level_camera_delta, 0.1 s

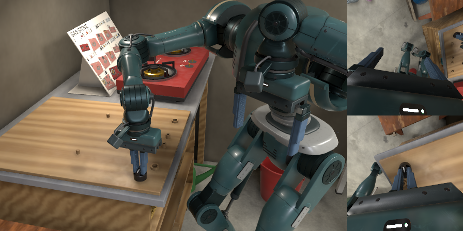R -89 539 686, 1 100 0, -95 1 31, 11. L 168 317 506, 0 100 0, -64 0 77, 110. Base. Camera 586, 0 48 88, 100 0 0

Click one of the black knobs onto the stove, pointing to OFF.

R500480528500504500489 L500500500
